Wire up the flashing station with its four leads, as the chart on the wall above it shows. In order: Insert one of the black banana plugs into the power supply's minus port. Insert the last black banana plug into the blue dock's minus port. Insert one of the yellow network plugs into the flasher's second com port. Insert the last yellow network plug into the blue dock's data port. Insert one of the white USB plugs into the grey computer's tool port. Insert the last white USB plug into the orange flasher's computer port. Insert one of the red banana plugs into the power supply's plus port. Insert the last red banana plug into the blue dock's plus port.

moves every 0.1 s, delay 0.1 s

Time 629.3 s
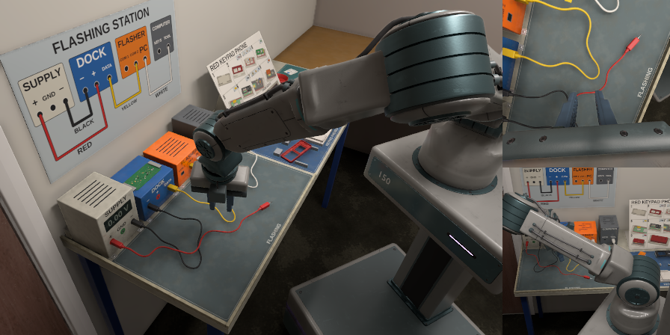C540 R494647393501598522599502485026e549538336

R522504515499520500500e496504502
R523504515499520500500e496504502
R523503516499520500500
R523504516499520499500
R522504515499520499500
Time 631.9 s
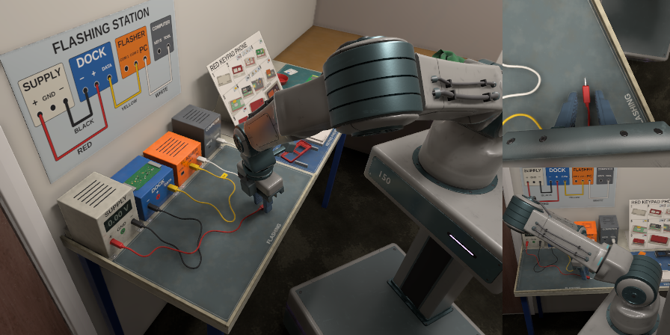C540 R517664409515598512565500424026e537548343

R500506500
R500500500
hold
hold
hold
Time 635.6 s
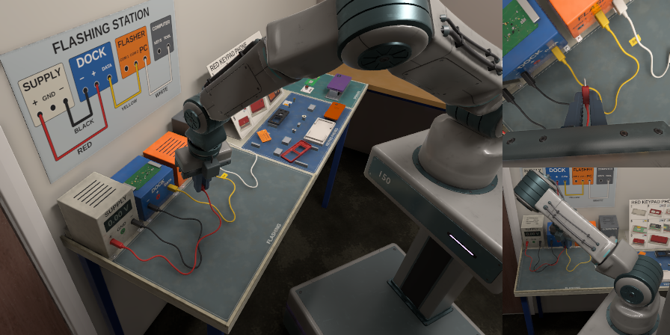C540 R476646404488598516579500562009e538531356

R481505496500480500500
R481504496500480500500
R481505496500481501500
R481510497500482501500
R482517499500485500500
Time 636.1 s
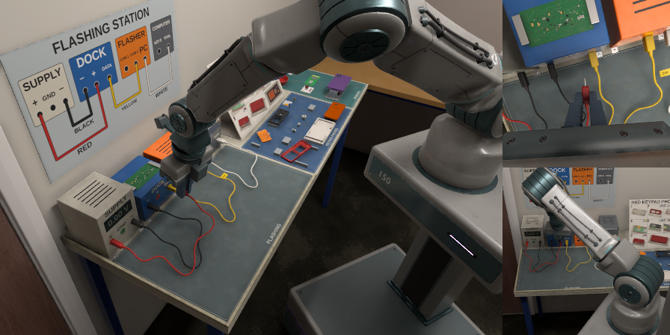C540 R467649402483598511555500583009e533533364

R486520500500490500500
R492519501
R497512501
hold
hold
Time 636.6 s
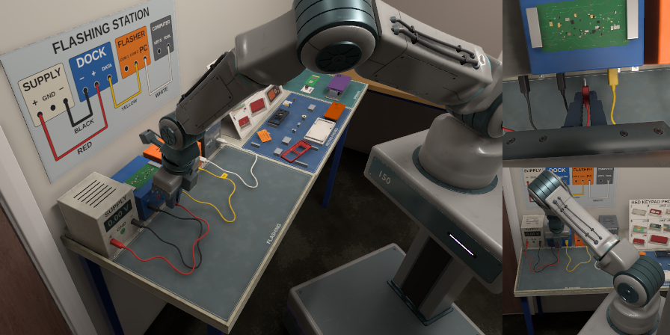C540 R462657402482598509545500589009e529539367

hold
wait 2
R498499501
R496499502
R495499503
R495499503
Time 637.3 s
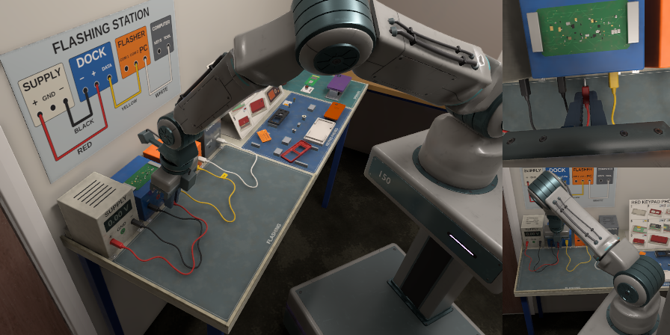C540 R460657403482598509545500589009e529540368

R495499503
R495500503
R495500503
R494500504
R493500504
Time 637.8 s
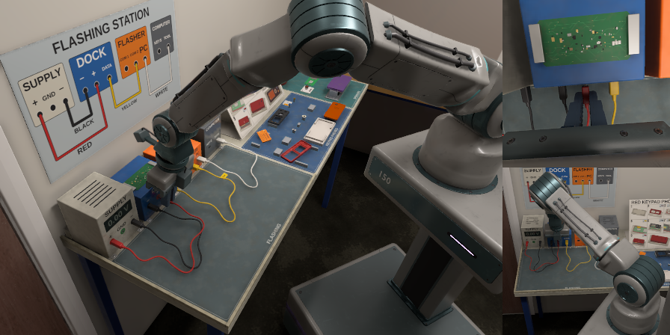C540 R459657404483598509545500589009e528541369

R492500505500500501500
R492500505
R490500505
R489500506
R488500507
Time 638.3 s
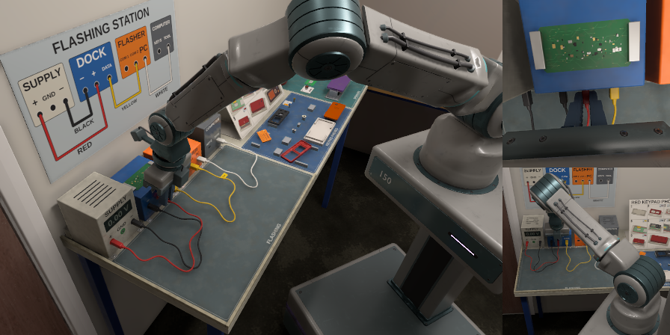C540 R457657405484598508545500589009e527543370

R488500507e497507501
R486500508
R484500509
R482501510
R498502501500500500500 B500500500
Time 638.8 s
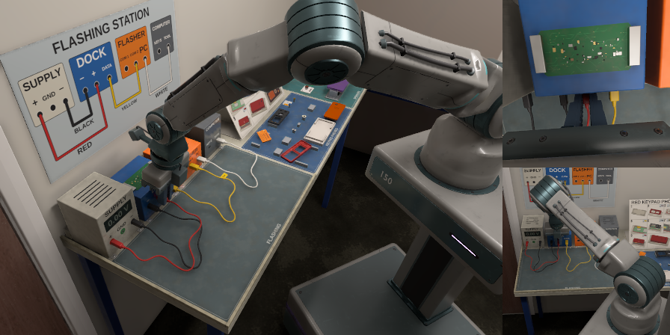C540 R457657405485599508544500590009e526545369

hold
hold
hold
hold
R498502501
hold
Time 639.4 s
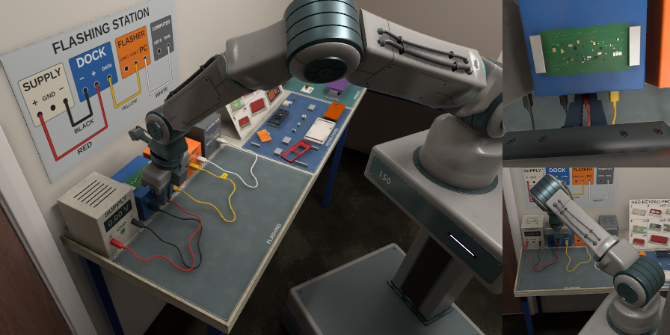C540 R457657405485599508544500590009e526544369

R500502500
R501502499
hold
R502502499
hold
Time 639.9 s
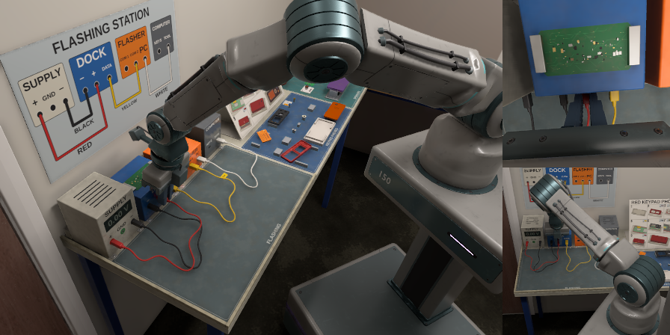C540 R457657405484598508544500590009e527543369

hold
R501502499
R501502500499500499513
hold
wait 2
R500498500
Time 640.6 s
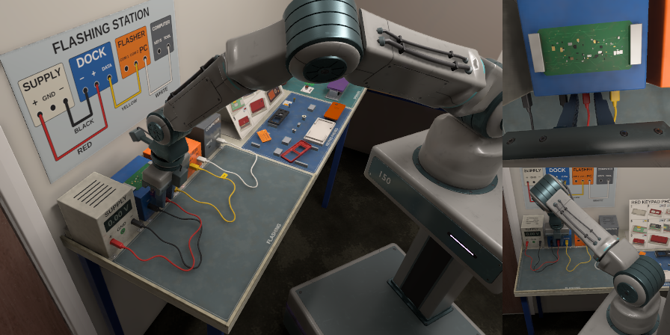C540 R457657404485599507544500590022e527544369

R501492499
R503484498
R508474495
R513467493
R520463489
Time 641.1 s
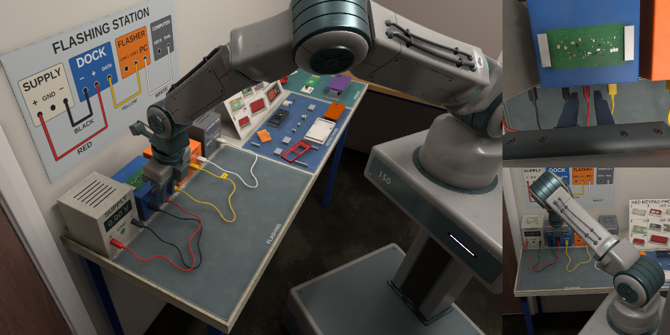C540 R459649403485599507544500590022e531535367

R525463488
R525467487e525470484
R521472489e523476486
R516479491e517482490
R511485494e512487495
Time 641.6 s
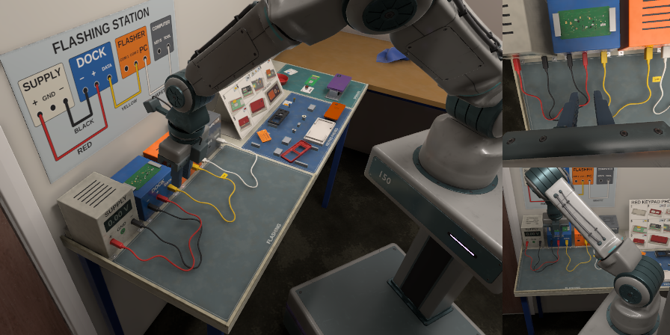C540 R471632397484599507544501590022e543520362

R505493497e506494497
Re502499499
R500500501
hold
hold
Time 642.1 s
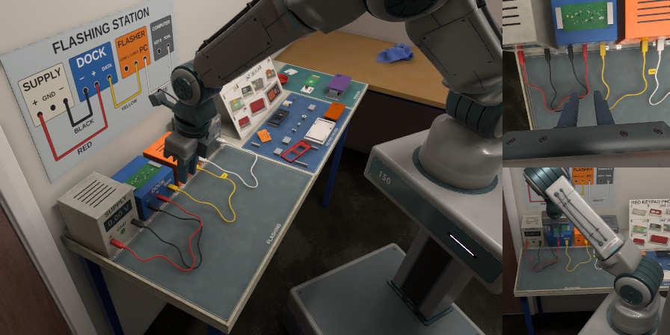C540 R473630397485599507544500590022e544519361

hold
hold
hold
hold
hold
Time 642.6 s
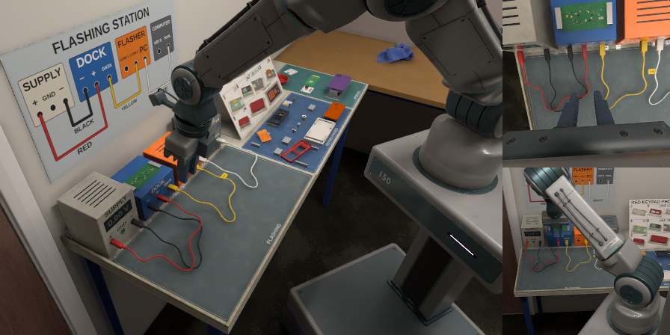C540 R473630397485599507544500590022e544519361

hold
hold
hold
hold
hold
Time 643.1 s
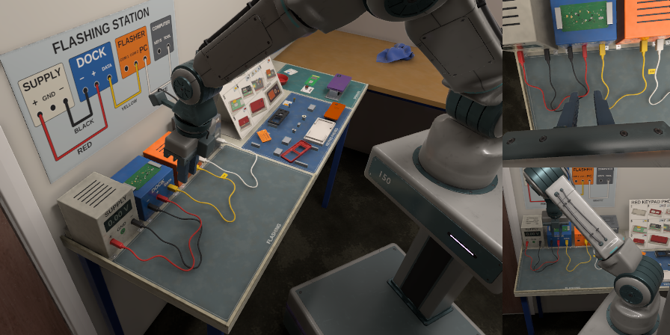C540 R473630397485599507544500590022e544519361

done
